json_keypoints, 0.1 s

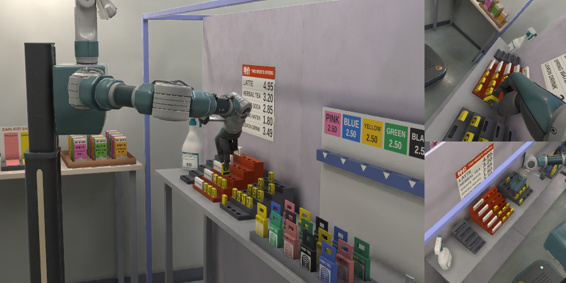R 489 -71 136, 9 1 -100, -22 98 -1, 0, tips 15 38 124, 16 58 126, 7 45 63, -10 43 56, -22 42 51. Base. Camera 218 -1996 519, 12 98 -16, 99 -12 0
{"arm": {"points": [478.8, -72.1, 255.1, 491.6, -80.6, 135.7, 487.3, -61.1, 135.5], "thumb": [15.1, 37.5, 124.1], "index": [16.5, 57.6, 125.6], "middle": [6.8, 44.6, 62.9], "ring": [-10.4, 42.5, 55.6], "little": [-22.0, 41.9, 50.5]}, "base": [0.0, 0.0, 0.000]}

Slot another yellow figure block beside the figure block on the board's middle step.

{"arm": {"points": [481.3, -49.3, 257.5, 489.6, -57.6, 137.7, 492.3, -37.8, 138.2], "thumb": [15.8, 46.5, 121.1], "index": [17.8, 47.7, 122.3], "middle": [6.8, 44.7, 62.9], "ring": [-10.6, 42.8, 55.4], "little": [-21.5, 41.9, 50.4]}, "base": [0.0, -0.2, 0.000]}
